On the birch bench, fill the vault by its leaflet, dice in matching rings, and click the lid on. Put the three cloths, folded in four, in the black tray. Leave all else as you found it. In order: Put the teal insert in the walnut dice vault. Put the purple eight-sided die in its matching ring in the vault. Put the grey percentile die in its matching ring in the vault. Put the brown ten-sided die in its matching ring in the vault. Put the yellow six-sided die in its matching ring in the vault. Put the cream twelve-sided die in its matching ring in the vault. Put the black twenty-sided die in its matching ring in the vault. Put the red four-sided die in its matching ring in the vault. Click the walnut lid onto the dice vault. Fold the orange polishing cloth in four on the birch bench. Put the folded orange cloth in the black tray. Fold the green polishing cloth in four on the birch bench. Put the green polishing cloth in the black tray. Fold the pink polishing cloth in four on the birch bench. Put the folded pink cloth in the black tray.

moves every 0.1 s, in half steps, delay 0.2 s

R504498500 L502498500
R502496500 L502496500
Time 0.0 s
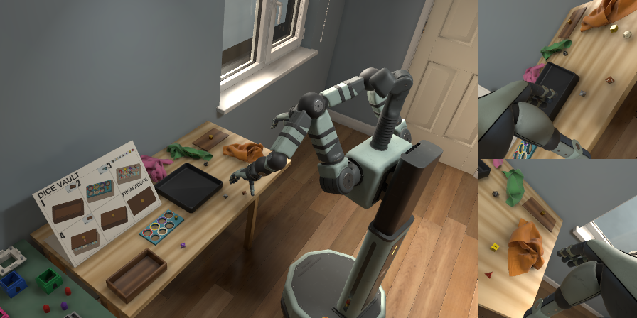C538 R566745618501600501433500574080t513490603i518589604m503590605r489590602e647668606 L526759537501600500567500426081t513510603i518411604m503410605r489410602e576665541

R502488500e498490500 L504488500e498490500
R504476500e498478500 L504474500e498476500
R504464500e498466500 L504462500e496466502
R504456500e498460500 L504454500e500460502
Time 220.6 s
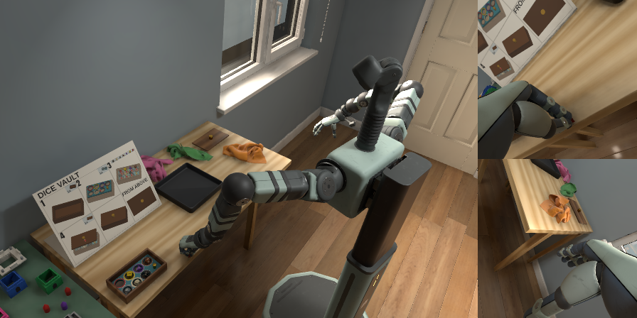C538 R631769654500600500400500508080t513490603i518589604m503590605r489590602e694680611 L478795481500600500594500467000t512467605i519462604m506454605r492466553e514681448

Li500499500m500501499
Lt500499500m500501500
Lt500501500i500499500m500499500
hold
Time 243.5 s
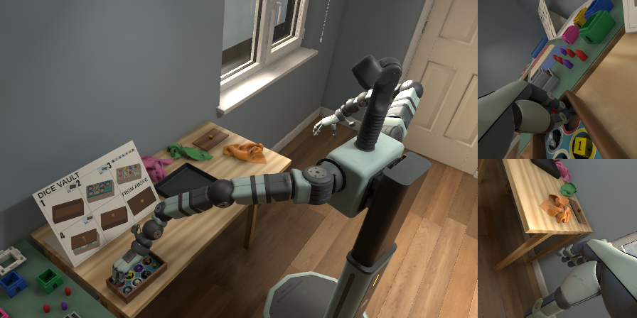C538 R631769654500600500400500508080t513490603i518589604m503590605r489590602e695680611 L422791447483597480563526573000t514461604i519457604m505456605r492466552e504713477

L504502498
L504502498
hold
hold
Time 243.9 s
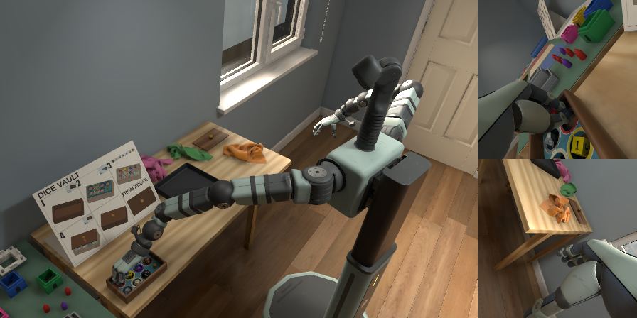C538 R631769654500600500400500508080t513490603i518589604m503590605r489590602e695680611 L422791447483597481563526573000t514461604i519457604m505456605r492466552e504714477

L502498500
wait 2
Lt499503500i501497501m500499500r500500501
Lt499509501i501493501m500494500r500501502
Lt499513501i501490501m500490500r500501503
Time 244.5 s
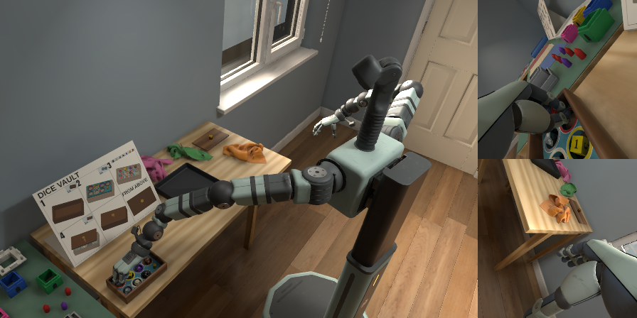C538 R631769654500600500400500508080t513490603i518589604m503590605r489590602e695680611 L422792447483597481563526573000t514461604i519457604m505456605r492466552e505715477

Lt499512500i500492500
hold
Lt500507500
Lt500507501m500496501
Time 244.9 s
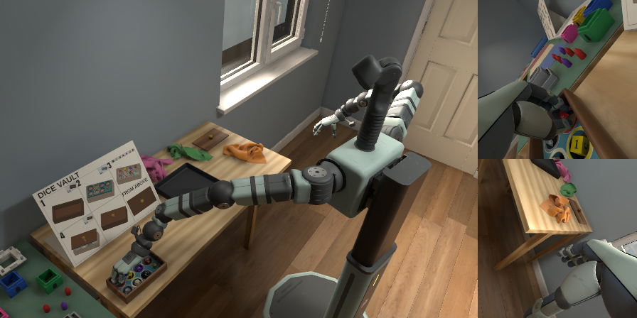C538 R631769654500600500400500508080t513490603i518589604m503590605r489590602e695680611 L422792447483597481563526573009t513470604i520448605m505449605r492467555e505715477

Lt500507501
L502498500t500508501m500495501
hold
Lt499507501m500495501
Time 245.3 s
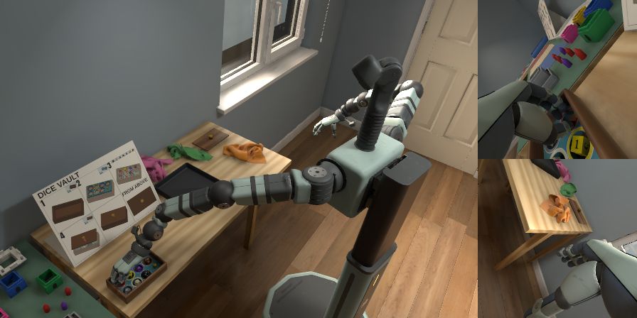C538 R631769654500600500400500508080t513490603i518589604m503590605r489590602e695680611 L422792447483597480563526573012t513472603i520446605m505449605r492467555e505715477

Lt499505502
Lm501496501
hold
hold
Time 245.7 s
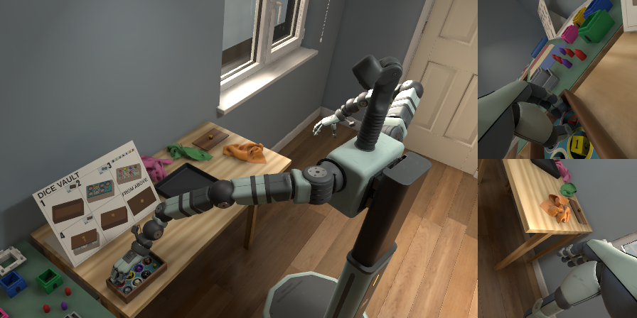C538 R631769654500600500400500508080t513490603i518589604m503590605r489590602e695680611 L422791447483597481563526573017t513476604i520446605m505446605r492467555e504714477

hold
L504488498500500498500
L506474500
L510458502502504498500t500500499m500500501
L518448505506510494500t500497499m499502500
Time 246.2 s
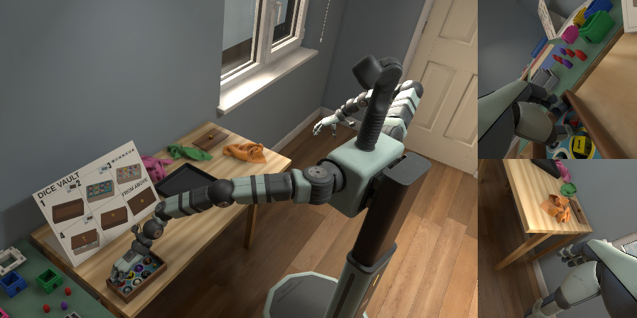C538 R631770654500600500400500508080t513490603i518589604m503590605r489590602e695680611 L423790447483597481563526573022t512479605i520446605m506444606r492467555e504713477

L524446509508514492500t500496499m499503499
L526450511510516490500
L524452511510518490500
L524454511510516490500
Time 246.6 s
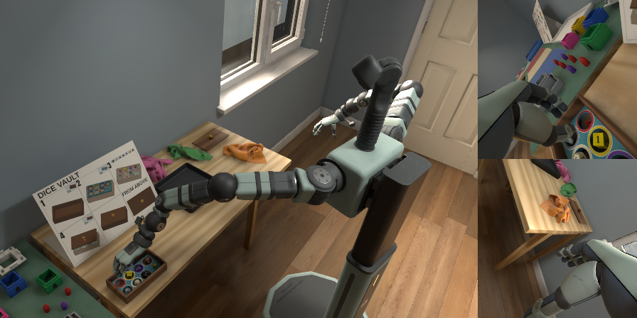C538 R631769654500600500400500508080t513490603i518589604m503590605r489590602e695680611 L426780449486598486570520569018t512477605i520446605m505445605r492467555e504698468

L520464509508512492500
L514474505506510494500
L508486502
hold
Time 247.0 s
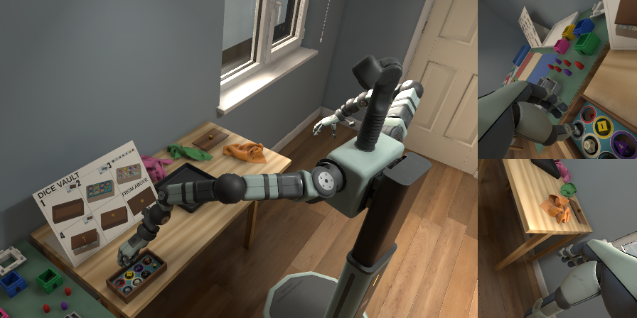C538 R631769654500600500400500508080t513490603i518589604m503590605r489590602e695680611 L431771452492599493578511562017t512476604i520446605m505446605r492467555e509689456

L502498500
hold
hold
hold
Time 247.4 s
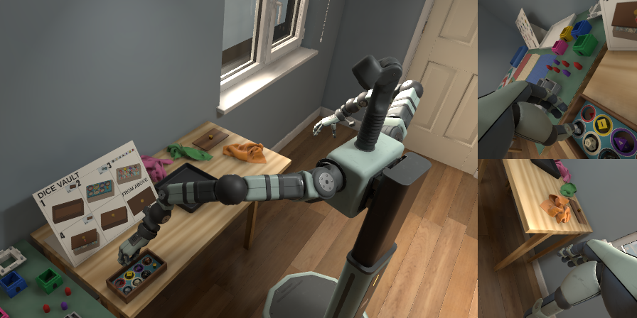C538 R631769654500600500400500508080t513490603i518589604m503590605r489590602e695680611 L431770452492600494579510561017t512476604i520446605m505446605r492467555e510688454

L511496518500508500500t500504500i500496500m500496500
L522496539500518498500t500507500i500492500m500492500e507492486
L532494561502526496500t500510500i500490500m500490500e511492478
L539494572502532496500t500510500i500490500m500490500
L543492580502536496500
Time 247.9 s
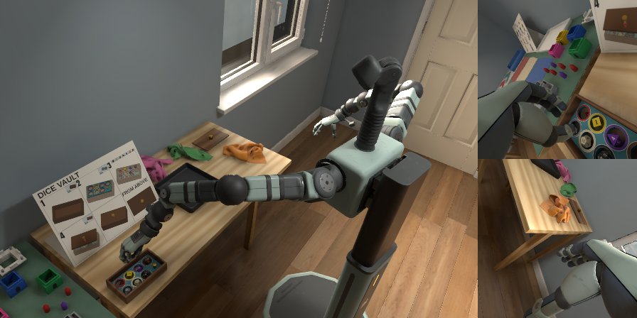C538 R631769654500600500400500508080t513490603i518589604m503590605r489590602e695680611 L433770456493600494582509556024t512479604i520442605m505442605r492467555e510687452

L543492582502536494500
L543492582502536494500
L541492582502536496500
L541494580502536496500
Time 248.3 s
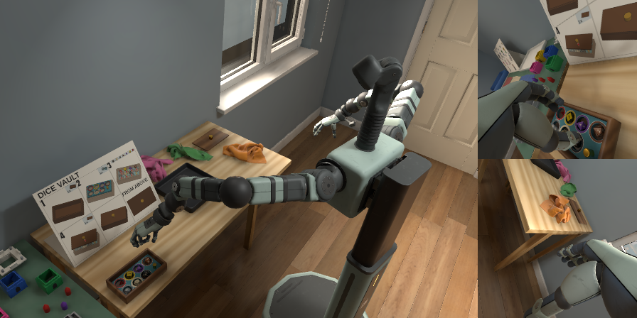C538 R631769654500600500400500508080t513490603i518589604m503590605r489590602e695680611 L441769473495600497594506534043t512488604i520433605m505433605r492467555e513684448

L541494580502536496500
L541494578502536496500e496494512
L539496578502536496500
L537496575502534496500
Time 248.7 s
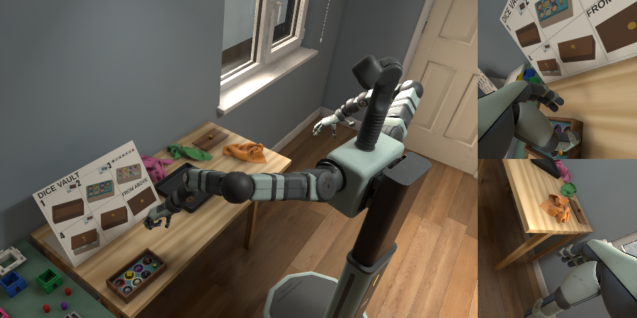C538 R631769654500600500400500508080t513490603i518589604m503590605r489590602e694680611 L450768491497600498600503508044t512489604i520432605m505432605r492467555e513681450

L537496575502536498500
L537498571502536498500
L535498569500536500500
L535498569500536500500
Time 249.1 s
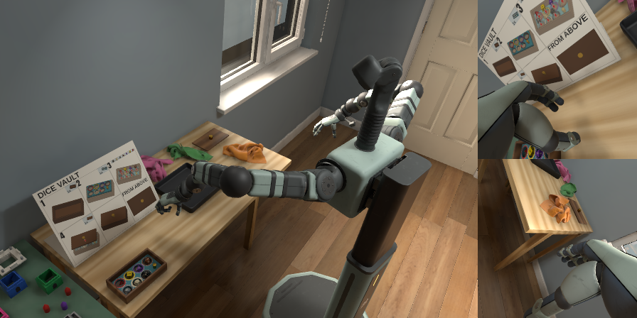C538 R631769654500600500400500508080t513490603i518589604m503590605r489590602e695680611 L458767507499600499598501482044t512489604i520432605m505432605r492467555e512679454

L533498569500536500500
L533498571502536500500
L535500569502536500500
L535500569500536500500e491500536
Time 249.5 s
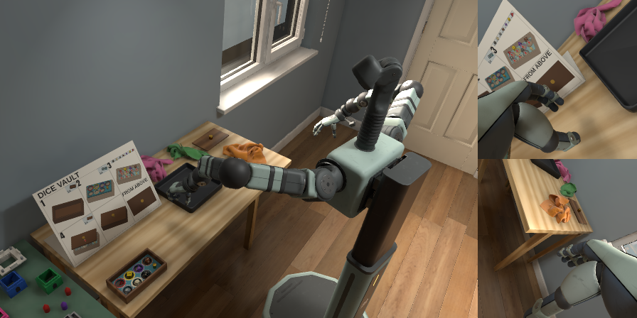C538 R631769654500600500400500508080t513490603i518589604m503590605r489590602e695680611 L465767522499600499590500457044t512489604i520432605m505432605r492467555e511676460

L533498569500536500500
L533498567500536500500
L533498567502536500500
L535500567502536498500
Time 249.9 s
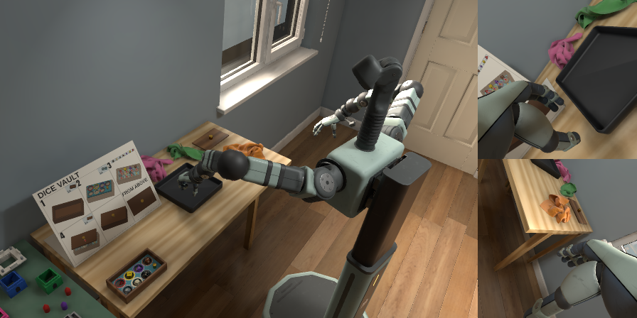C538 R631769654500600500400500508080t513490603i518589604m503590605r489590602e695680611 L472767537499600499575500434044t512489604i520432605m505432605r492467555e509676468

L535502567500536498500
L535504565500536500500
L535504565502536500500
L535506563500536500500
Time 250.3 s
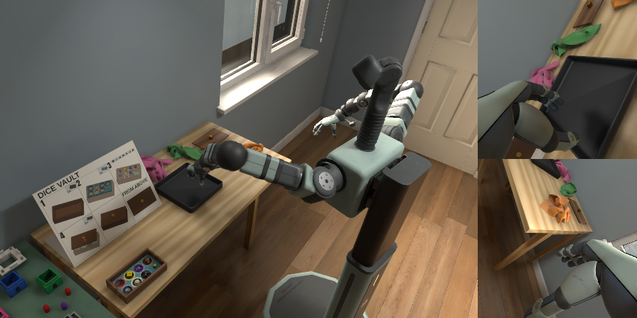C538 R631769654500600500400500508080t513490603i518589604m503590605r489590602e695680611 L479767552500600499555499417044t512489604i520432605m505432605r492467555e509675478

L536506561500536500500
L536508561500536500500
L534508561502536500500
L534508561502536500500
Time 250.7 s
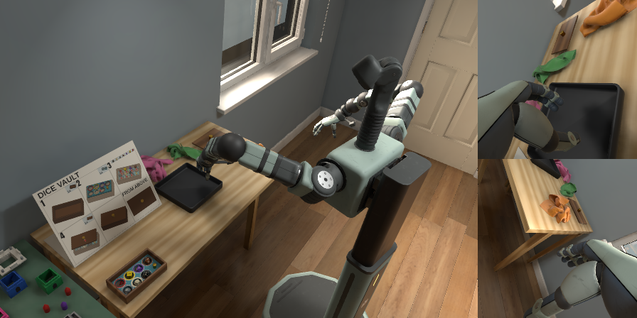C538 R631770654500600500400500508080t513490603i518589604m503590605r489590602e695680611 L487769566500600499531499405044t512489604i520432605m505432605r492467555e509676489

L534508561500536500500
L536508561500536500500
L536508561500536500500
L536508561500536500500
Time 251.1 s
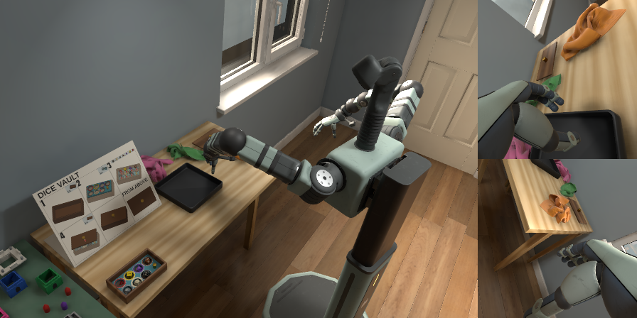C538 R631770654500600500400500508080t513490603i518589604m503590605r489590602e695680611 L494771579500600500505500400044t512489604i520432605m505432605r492467555e510679501

L534508557502534500500
L526506545502526500500
L517504529500518500500
L511500514500510500500
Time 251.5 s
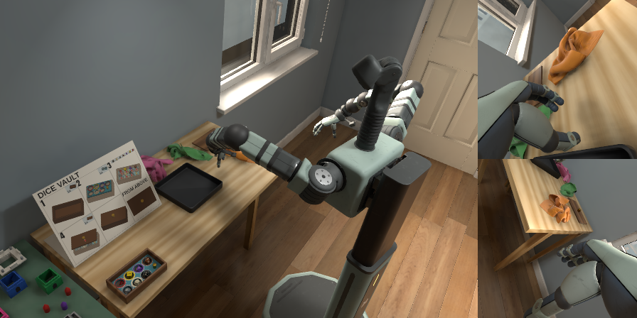C538 R631770654500600500400500508080t513490603i518589604m503590605r489590602e695680611 L502773593500600500479500402044t512489604i520432605m505432605r492467555e514684513

hold
hold
hold
hold
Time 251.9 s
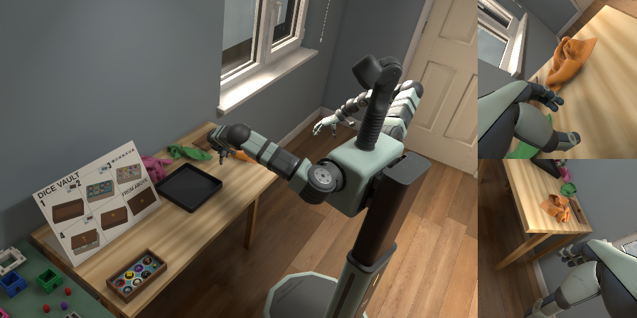C538 R631770654500600500400500508080t513490603i518589604m503590605r489590602e695680611 L504774597500600499470499405044t512489604i520432605m505432605r492467555e516686518

hold
L498498498
L498498496
hold
hold
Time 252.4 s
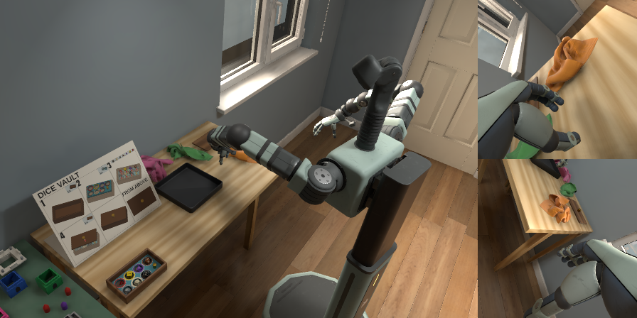C538 R631770654500600500400500508080t513490603i518589604m503590605r489590602e695680611 L504774597500600500470500405044t512489604i520432605m505432605r492467555e516686518

hold
B502499500
B508495500
B518490500
B528484500
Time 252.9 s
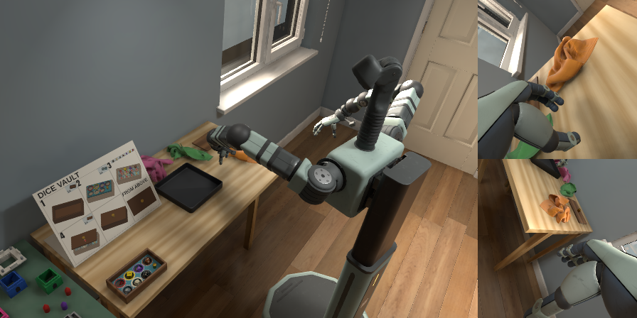C538 R631769654500600500400500508080t513490603i518589604m503590605r489590602e695680611 L504773597500600500470500405044t512489604i520432605m505432605r492467555e515686518

B536479500
B542476500
B547473499
B551471499
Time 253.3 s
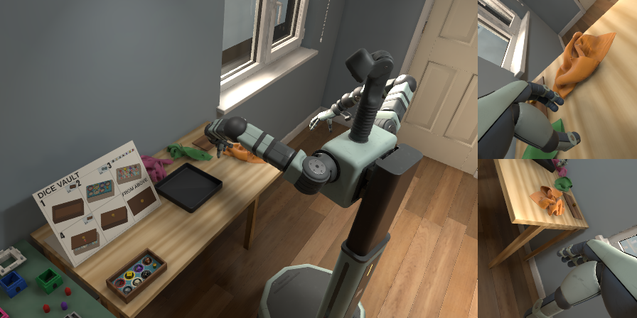C538 R628769669500600500400500508080t513490603i518589604m503590605r489590602e692680624 L501774612500600500470500405044t512489604i520432605m505432605r492467555e513687530

B552470500
B552470500
B550471500
B547473500
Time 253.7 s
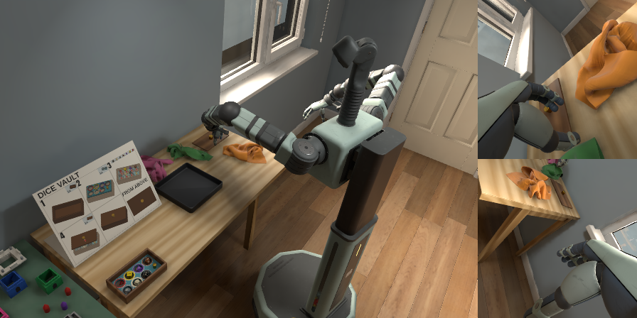C538 R623770693500600500400500508080t513490603i518589604m503590605r489590602e687680647 L495774636500600500470500405044t512489604i520432605m505432605r492467555e508687554

B541476500
B534480499
B526485499
B517490500
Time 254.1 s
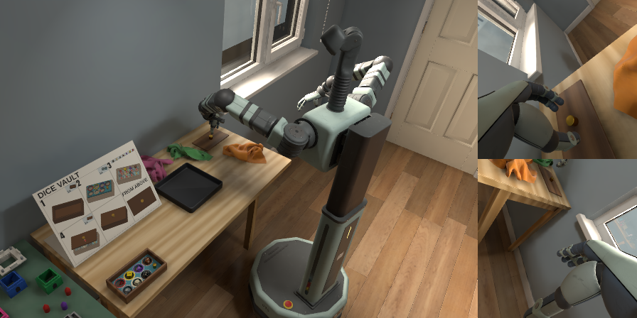C538 R618770715500600500400500508080t513490603i518589604m503590605r489590602e682680669 L491774658500600499470499405044t512489604i520432605m505432605r492467555e503686576

B508496500
hold
hold
hold
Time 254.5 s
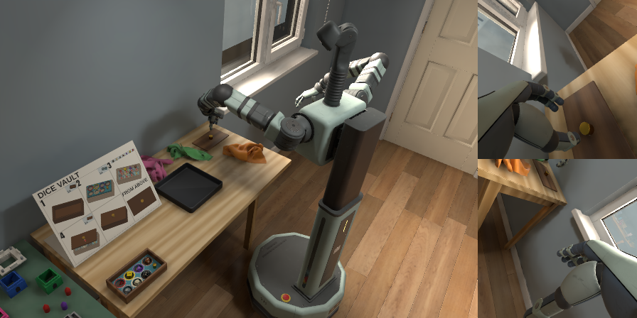C538 R617770722500600500400500508080t513490603i518589604m503590605r489590602e680680678 L489774665500600499470499405044t512489604i520432605m505432605r492467555e500686585

hold
hold
hold
hold
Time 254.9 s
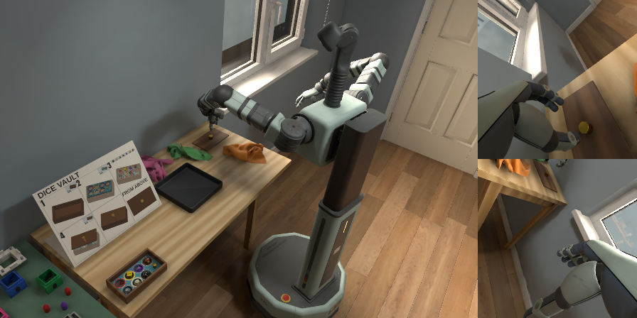C538 R617770721500600500400500508080t513490603i518589604m503590605r489590602e680680678 L489774664500600500470500405044t512489604i520432605m505432605r492467555e501686585

hold
hold
hold
L498510500
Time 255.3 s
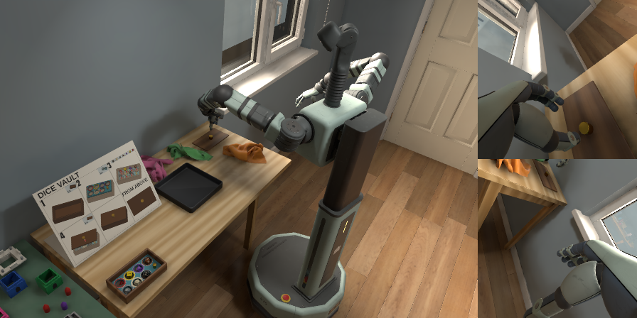C538 R617769721500600500400500508080t513490603i518589604m503590605r489590602e680680678 L489773664500600500470500405044t512489604i520432605m505432605r492467555e501686585

L494520502
L488532505
L486538507
L490544506
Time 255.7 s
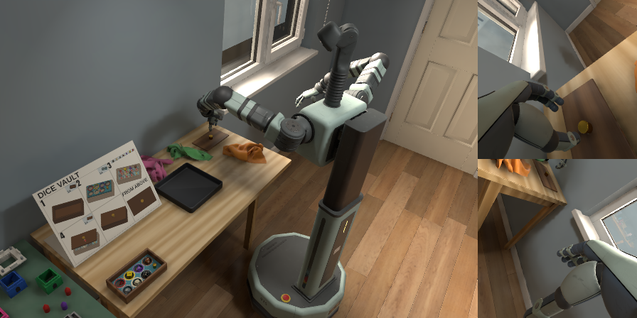C538 R617770721500600500400500508080t513490603i518589604m503590605r489590602e680680678 L489776665500600500470500405044t512489604i520432605m505432605r492467555e501688586

L494542504
L496534500
L498522498
L500512496
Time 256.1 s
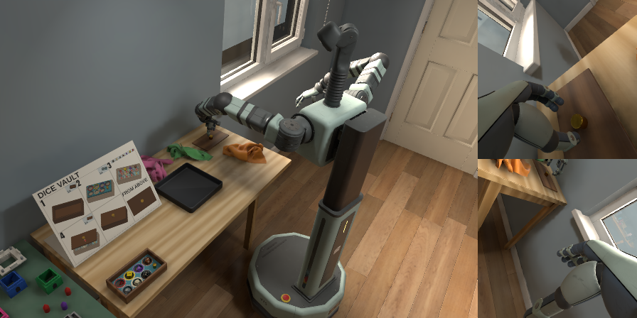C538 R617770721500600500400500508080t513490603i518589604m503590605r489590602e680680678 L486786667500600499470499405044t512489604i520432605m505432605r492467555e501697589

hold
hold
hold
L500500496502500500500
L500504494
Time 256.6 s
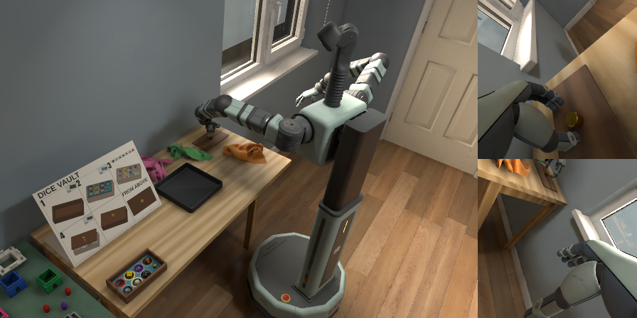C538 R617770721500600500400500508080t513490603i518589604m503590605r489590602e680680678 L486788667500600500470500405044t512489604i520432605m505432605r492467555e502700590

L502508492
L502510494
L502510496
L502510498
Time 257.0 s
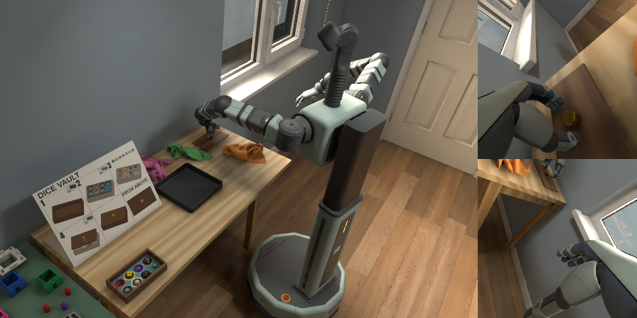C538 R617770721500600500400500508080t513490603i518589604m503590605r489590602e680680678 L486789666500600500470500405044t512489604i520432605m505432605r492467555e501701589

L500508498
L500508496
L500506496
L500504498
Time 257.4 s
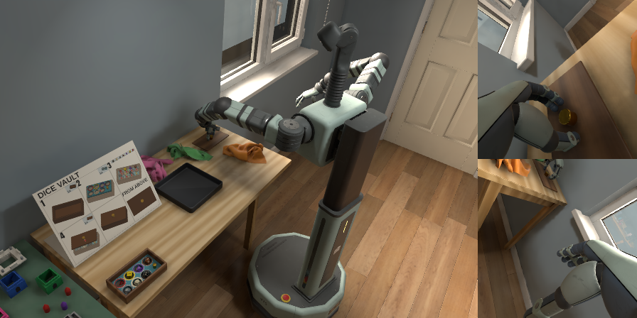C538 R617770721500600500400500508080t513490603i518589604m503590605r489590602e680680678 L486792666500600500470500405044t512489604i520432605m505432605r492467555e502703590

L502502498
L502502498
hold
Lt501500500
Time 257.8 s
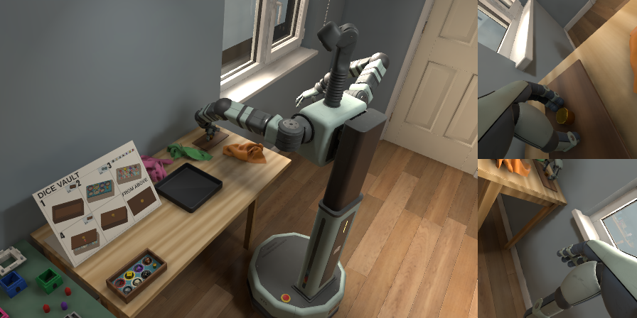C538 R617770721500600500400500508080t513490603i518589604m503590605r489590602e680680678 L486793666500600500470500405044t512489604i520432605m505432605r492467555e502704590

L500498496
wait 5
Lt500496500i500504500m500503500
Lt500495500i500505500m500505500
Lt500495500i500505500
Lt500496500i500505500m500505500
Lt500496500i500505500m500505500
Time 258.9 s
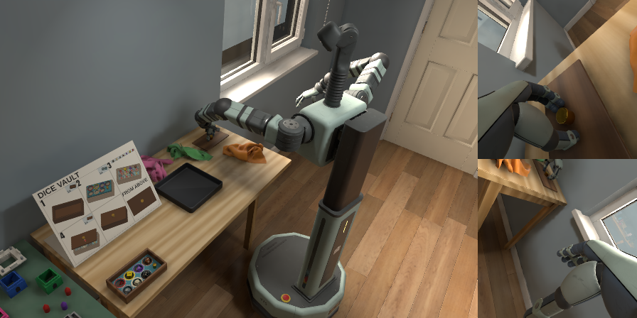C538 R617770721500600500400500508080t513490603i518589604m503590605r489590602e680680678 L486793666500600500470500405037t513486604i520436605m505436605r492467555e502704590

Lt500496500i500505500m500505500
Lt500496500i500505500m500505500
Lt500495500i500505500m500505500
Lt500495500i500505500m500505500
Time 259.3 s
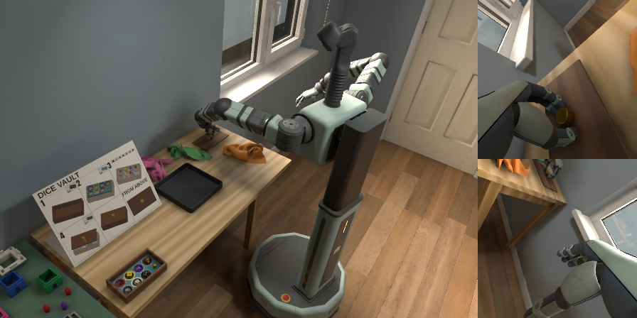C538 R617770721500600500400500508080t513490603i518589604m503590605r489590602e680680678 L486793666500600500470500405028t513482605i520442605m505442605r492467555e502704590

Lt500495500i500505500m500505500
Lt500495500i500499500m500505500
Lt500495500i500499500m500505500
Lt500499500m500505500
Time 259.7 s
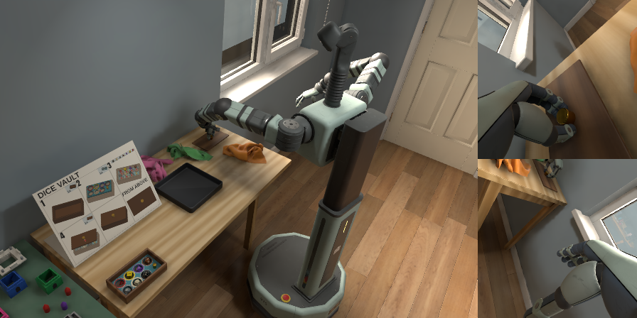C538 R617770721500600500400500508080t513490603i518589604m503590605r489590602e680680678 L486793666500600500470500405018t513477605i520446606m505448605r492467555e502704590

Lt500497499i500502499m500500499
Lt501488496i499507498m500504497r500500499
Lt502480493i498510497m500508496r500500497
Lt502478492i498511497m500510496
hold
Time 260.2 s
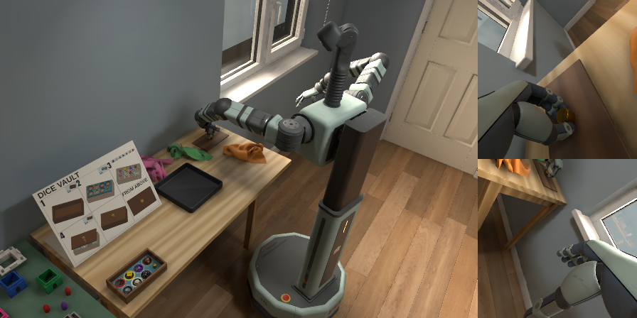C538 R617770721500600500400500508080t513490603i518589604m503590605r489590602e680680678 L486793666500600500470500405014t513474604i520446605m505451605r492467555e502704590

Li498512496r500500498
Lt502479492r500500498
Lr500500498
Lt502484494i499510497m499505497r500500498
Lr500500498
Lr500499498
hold
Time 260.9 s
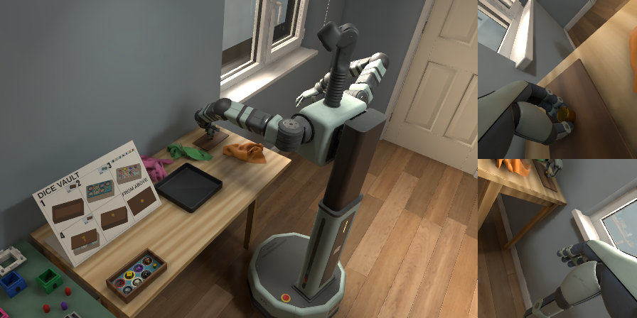C538 R617770721500600500400500508080t513490603i518589604m503590605r489590602e680680678 L486793666500600500470500405010t512473604i520446605m505454604r492466550e502704590

hold
Lt503483494i498511497m500503499r499499499
Lt503481493i498512496m500504498
hold
Lt503481493i497514495m500505498r500499499
Lt504480493
Lt504480492
Lt504479492i497515495m500503499
hold
hold
Lt504479491
Lt504478491i497516494
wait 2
Lt505477490i497517493m500504498
hold
Lm500503499
Lm500502499
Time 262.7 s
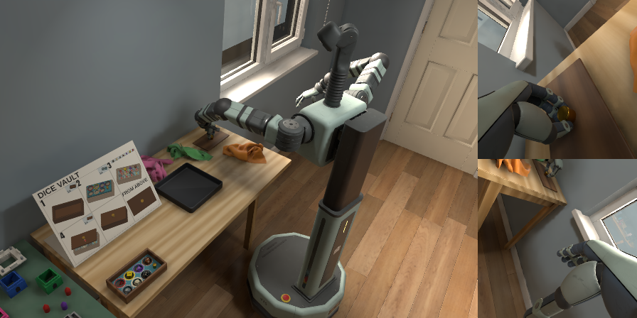C538 R617770721500600500400500508080t513490603i518589604m503590605r489590602e680680678 L486793666500600501470501405007t512471604i521446605m505457603r491464547e502704590

hold
hold
hold
hold
hold
hold
Li496518493m500501500
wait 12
Lt504483493i497515495m500501500
Lt502494498i499505499m500501500
Lt500501500i500499500m500499500
hold
Li500499500m500498500
Lt500501500i500499500m500498500
Lt500503500i500497500m500496500
Lt500507500i500493500m500489501r500501502
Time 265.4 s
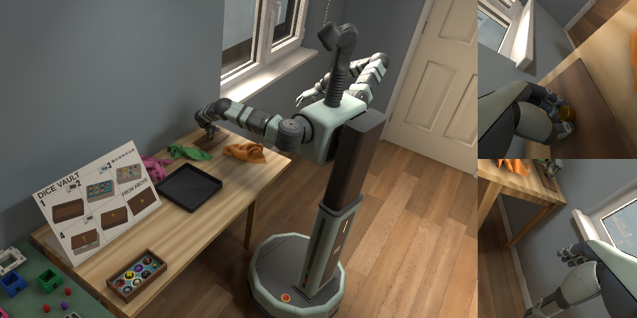C538 R617770721500600500400500508080t513490603i518589604m503590605r489590602e680680678 L486793666500600500470500405011t512473604i521444606m505456603r491464547e502704590

Li499493499m500484501r500501504
Li499494499m500487501r500500505
Li499498500m500495501r500501505
Li500501501r500501504
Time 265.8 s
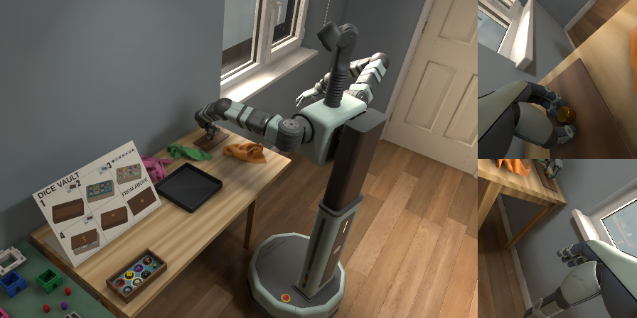C538 R617770721500600500400500508080t513490603i518589604m503590605r489590602e680680678 L486793666500600500470500405027t512479604i520437605m505443604r491465549e502704590

Li500504501r500501503
Li500504500
Li500504499r500500501
hold
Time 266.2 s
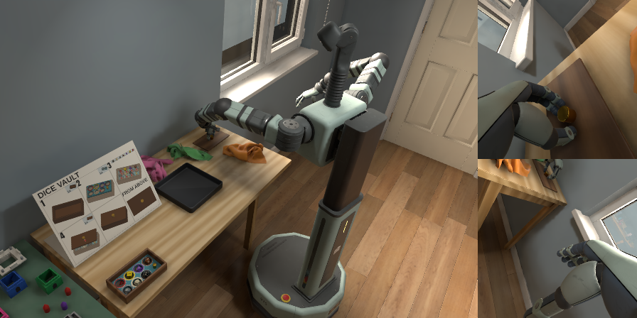C538 R617770721500600500400500508080t513490603i518589604m503590605r489590602e680680678 L486793666500600500470500405029t512480604i520438606m505441605r491466554e502704590

Li500501500
L504498496i500501500
L506498496
L506498496
L506498496t501492499i499503500m500504499r500500499
